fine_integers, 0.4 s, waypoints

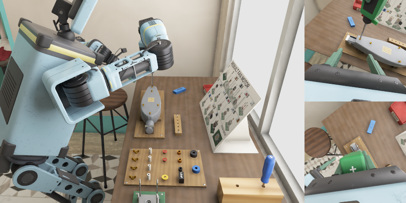R 577 36 228, 28 18 -94, 56 -83 0, 42. L 483 92 130, 65 -33 -68, -45 -89 0, 75. Base. Camera -176 -1043 716, 50 71 -49, 82 -57 0
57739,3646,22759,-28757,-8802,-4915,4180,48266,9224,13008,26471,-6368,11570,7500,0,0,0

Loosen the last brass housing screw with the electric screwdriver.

57803,3721,21845,-28751,-8812,-4841,3193,48365,9237,12958,26476,-6367,11556,7500,10,12,-2
